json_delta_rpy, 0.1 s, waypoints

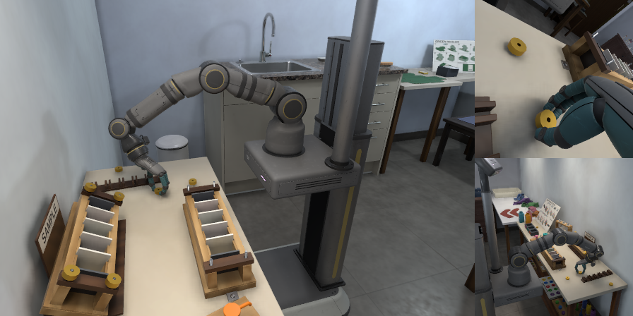R 499 33 15, 1 0 -100, -70 72 0, 21, tips 13 22 105, 20 56 106, 5 56 105. Base. Camera 505 902 540, -26 -86 -44, -96 29 1

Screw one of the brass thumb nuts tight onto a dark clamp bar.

{"arm": {"position": {"x": 0.2, "y": 0.1, "z": -0.6}, "rotation": {"roll": -0.2, "pitch": 0.5, "yaw": -0.6}, "grip": 0.05, "thumb": {"thumb_x": 3.0, "thumb_y": 25.0, "thumb_z": -10.0}, "index": {"index_x": -2.3, "index_y": -12.0, "index_z": -4.2}, "middle": {"middle_x": -1.0, "middle_y": -11.4, "middle_z": -4.9}}, "base": {"forward": 0.3, "left": -0.5, "turn_left": 0.0}}
